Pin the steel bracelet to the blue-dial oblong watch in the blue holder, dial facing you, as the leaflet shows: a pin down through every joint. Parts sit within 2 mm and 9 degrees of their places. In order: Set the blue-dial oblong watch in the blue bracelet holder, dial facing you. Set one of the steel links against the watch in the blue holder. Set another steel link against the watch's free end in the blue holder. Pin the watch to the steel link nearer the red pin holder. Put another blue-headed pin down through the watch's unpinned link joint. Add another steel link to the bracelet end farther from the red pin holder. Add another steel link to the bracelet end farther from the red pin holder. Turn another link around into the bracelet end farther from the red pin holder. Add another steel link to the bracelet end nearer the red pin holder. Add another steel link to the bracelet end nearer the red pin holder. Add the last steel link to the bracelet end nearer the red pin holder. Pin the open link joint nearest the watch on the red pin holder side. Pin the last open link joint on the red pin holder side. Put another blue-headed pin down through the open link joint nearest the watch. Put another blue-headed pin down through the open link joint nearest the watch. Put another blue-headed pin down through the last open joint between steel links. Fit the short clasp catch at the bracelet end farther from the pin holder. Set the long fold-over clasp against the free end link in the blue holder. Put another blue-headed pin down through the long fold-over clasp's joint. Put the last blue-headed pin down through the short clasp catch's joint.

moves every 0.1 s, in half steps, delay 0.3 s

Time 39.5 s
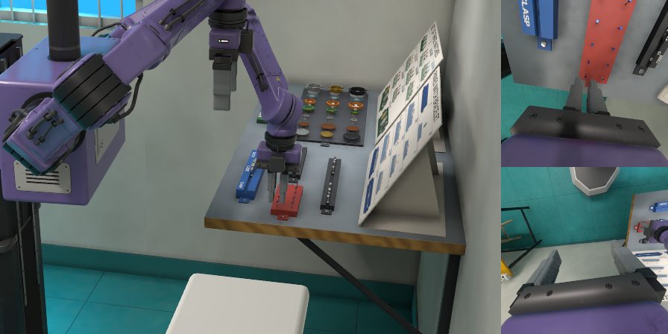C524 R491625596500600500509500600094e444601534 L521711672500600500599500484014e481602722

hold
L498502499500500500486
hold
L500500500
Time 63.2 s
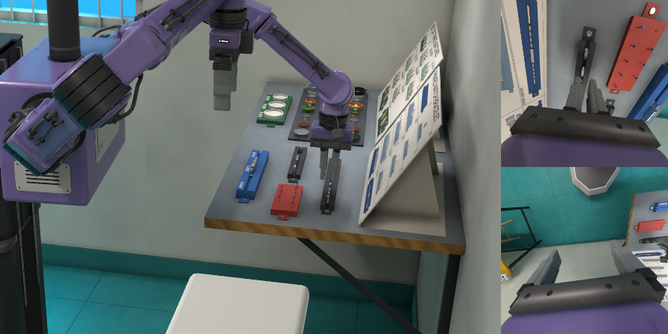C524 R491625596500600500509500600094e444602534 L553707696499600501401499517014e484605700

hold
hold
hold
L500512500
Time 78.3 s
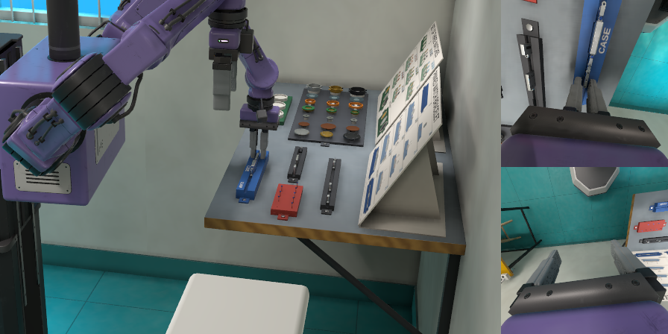C524 R491625596500600500509500600094e444602534 L512712740500600500401500516014e466588728

L550490454500610500500e509518530
L561494443500624500500e519528532
L563496438500628500500e527534529
L565496434500628500500e530540528
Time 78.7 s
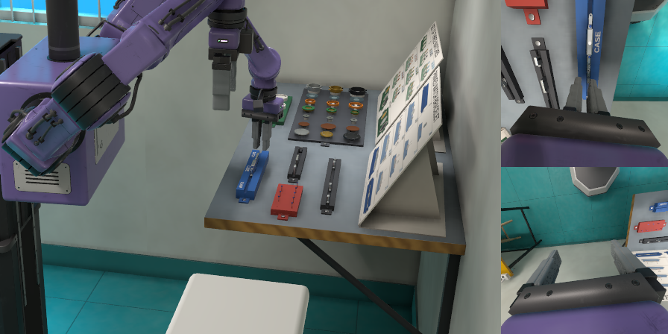C524 R491625596500600500509500600094e444602534 L514705737500600500409500541014e462585729

L567496433500628500500e535544526
L567498433501628498500e538550523
L567500435498628499500e541552517
L567502435498628499500e544556510
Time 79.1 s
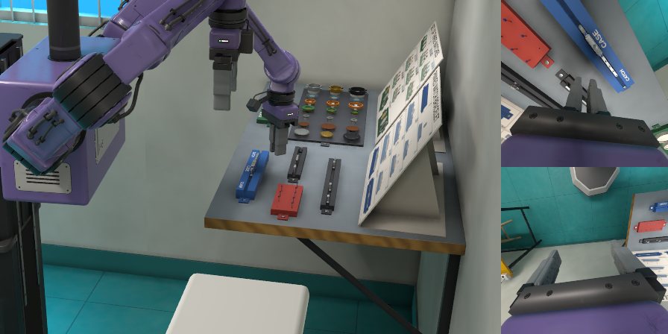C524 R491625596500600500509500600094e444601534 L525705727500600500461500592014e466591734

L567502435498628499500e545558502
L567502435499628497500e546560494
L565504434501628498500e547562487
L561504439501628498500
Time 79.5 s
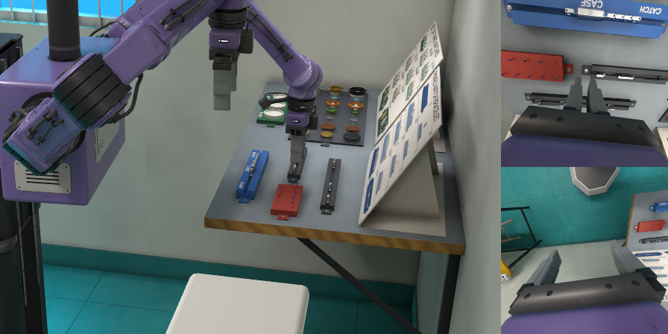C524 R491625596500600500509500600094e444602534 L536705715499600500535500594014e473599737

L556506444500626500500
L544512458498612499500
L530518469498592499500
L516526483498558499500
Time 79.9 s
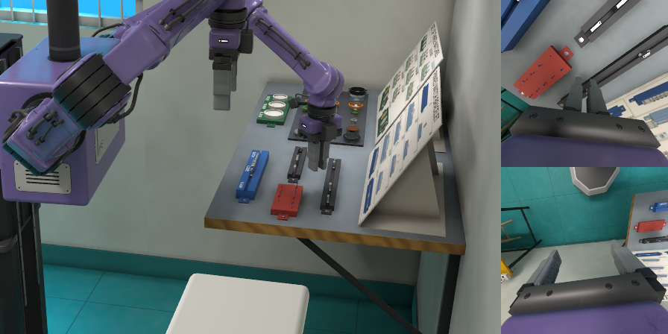C524 R491625596500600500509500600094e444602534 L548705704500600500590500543014e481610735

L506528492
L501522498
hold
L500504500501500498500
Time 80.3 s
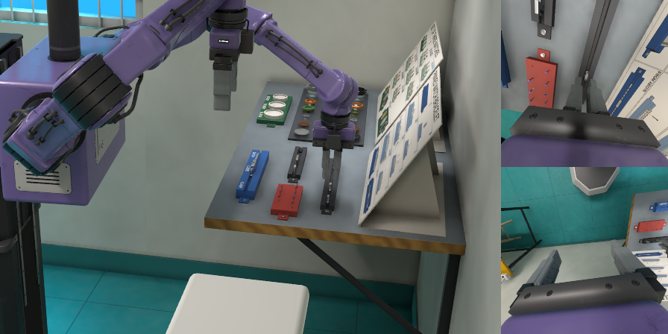C524 R491625596500600500509500600094e444602534 L554708698499600500599501487014e486618732

L500500500
hold
hold
L500512500
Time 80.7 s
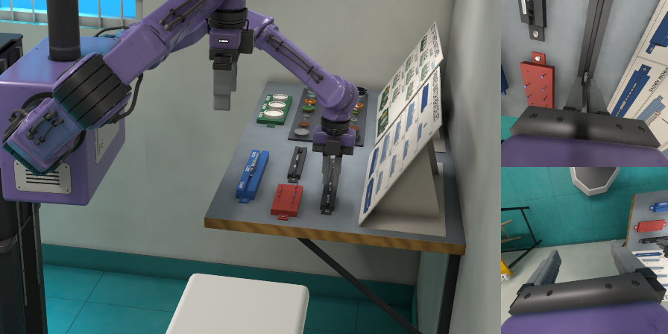C524 R491625596500600500509500600094e444602534 L554711698500600500599500484014e486619732

L500522500
L498526499
L500518500
hold
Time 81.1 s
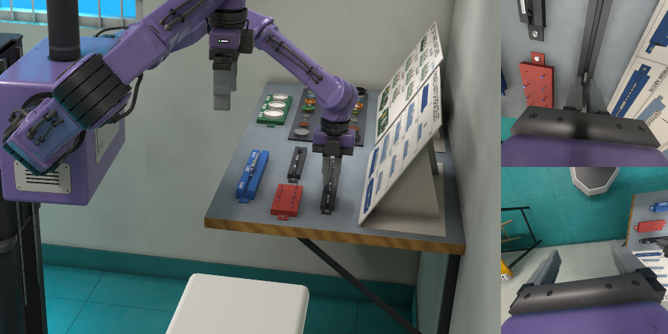C524 R491625596500600500509500600094e444602534 L554711698500600500599500484014e486619732

hold
hold
L500500500500500500486
hold
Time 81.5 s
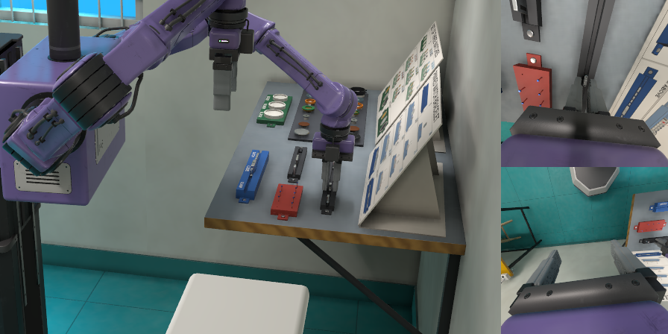C524 R491625596500600500509500600094e444602534 L554714698500600500599500484014e487621731

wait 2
L498496499
L498478499
L496458500
L483446504e480470522
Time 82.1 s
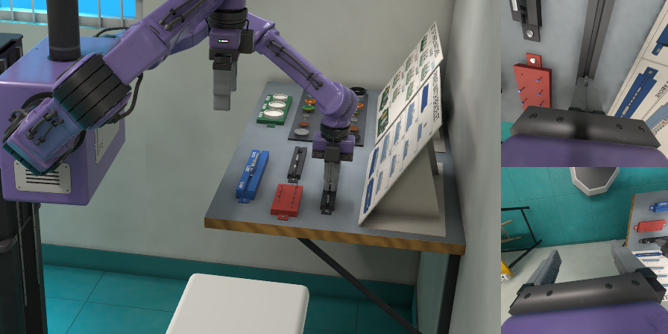C524 R491625596500600500509500600094e444602534 L554714698500600500599500484004e487621731

L462448508
L434464513
L408478517
L387490521
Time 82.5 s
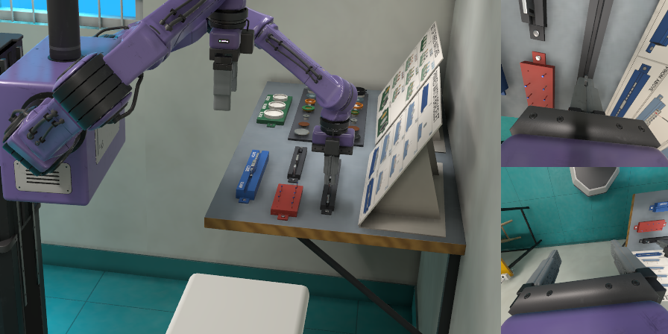C524 R491625596500600500509500600094e444602534 L553709698500600500599500484004e486618733

L376496521e434464568
L371500522
L371502522
L380504521
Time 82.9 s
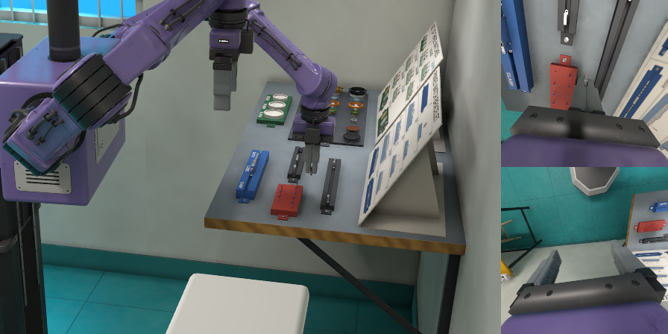C524 R491625596500600500509500600094e444602534 L540704701501600500599499484004e477610742

L390506519e438492550
L415510516
L439516511
L467520506
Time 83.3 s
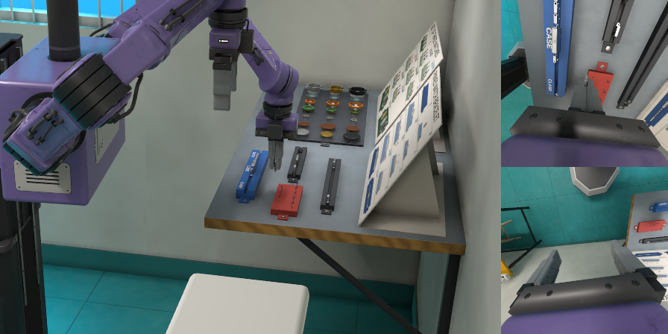C524 R491625596500600500509500600094e444602534 L519704704501600500599499484004e465605753

L486522503
hold
hold
hold
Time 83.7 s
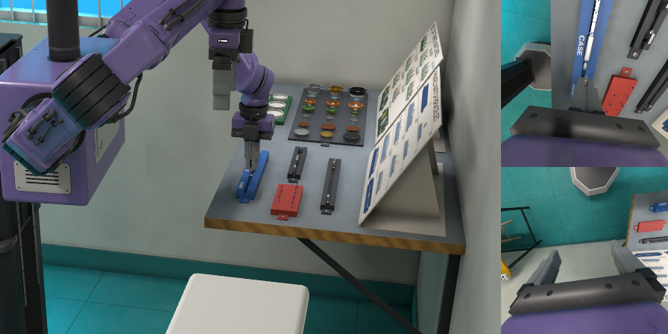C524 R491625596500600500509500600094e444602534 L506706706500600500599500484004e459605758

hold
hold
hold
L500510500
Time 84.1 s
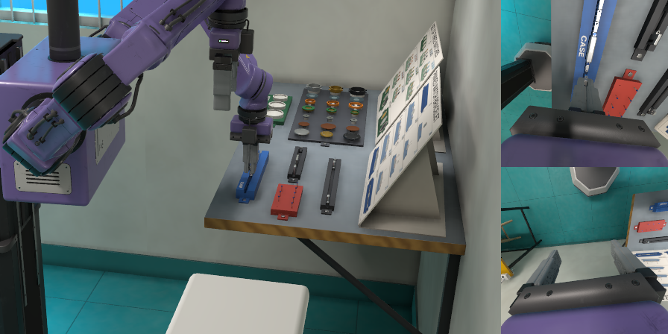C524 R491625596500600500509500600094e444602534 L506708707500600500599500484004e459606758

L500518500
L500524500
L500524500
L501518503
L501510507
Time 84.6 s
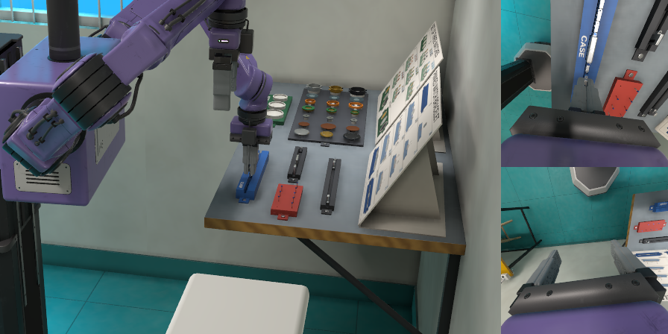C524 R491625596500600500509500600094e444602534 L506710706500600500599500484004e460606757

L502504512
L501504513
L503504512
L502504510
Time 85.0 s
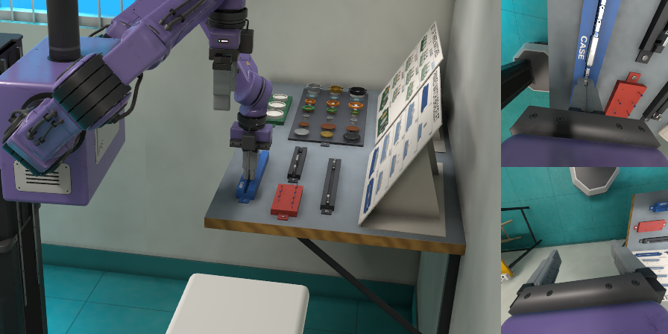C524 R491625596500600500509500600094e444602534 L506712707500600500599500484004e462607757

L501504507
hold
hold
hold
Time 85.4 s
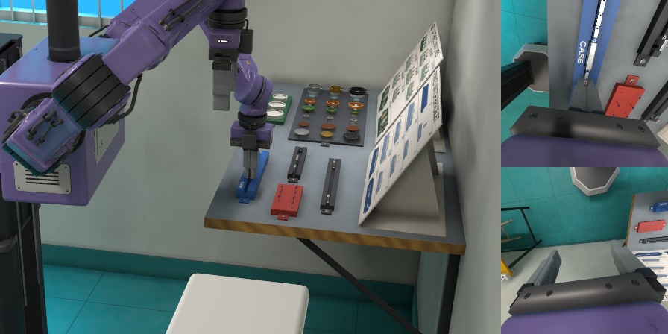C524 R491625596500600500509500600094e444602534 L506712708500600500599500484004e461607758

L500504504500500500510
hold
hold
L500500500
L498486499
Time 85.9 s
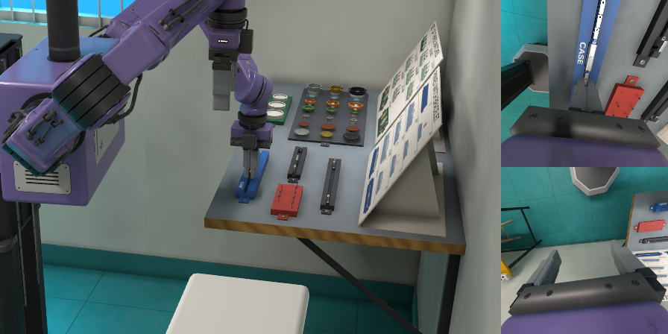C524 R491625596500600500509500600094e444602534 L506712709500600500599500484004e461607758

L499464497e483492508
L507454494
L521458487
L540474478
